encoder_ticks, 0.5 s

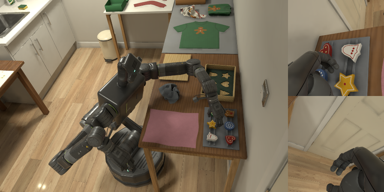R joints 134 91 -74 122 97 -95 28, 388 -390 189, 0 0 -100, 100 8 0, 25, tips 15 26 125, 24 67 126, 6 67 125, -10 40 66, -21 39 59. L joints 104 37 -72 88 78 -79 21, 617 141 65, -11 7 -99, -86 49 13, 61, tips 15 -9 124, 24 -85 125, 6 -85 125, -10 -40 66, -21 -39 59. Torso joints 124. Base. Camera 889 -725 1232, -47 52 -72, 82 55 -14
3573,3085,1205,3439,3148,964,2365,25,15,26,125,24,67,126,6,67,125,-10,40,66,-21,39,59,3227,2470,1229,3054,2934,1144,2282,61,15,-9,124,24,-85,125,6,-85,125,-10,-40,66,-21,-39,59,124,0,0,2048

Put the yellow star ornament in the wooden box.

3572,3085,1205,3439,3147,964,2364,26,15,27,124,24,67,126,6,67,125,-10,40,65,-21,39,59,3161,2527,1237,3146,2862,1250,2318,61,15,-9,124,24,-85,125,6,-85,125,-10,-40,66,-21,-39,59,124,0,0,2048
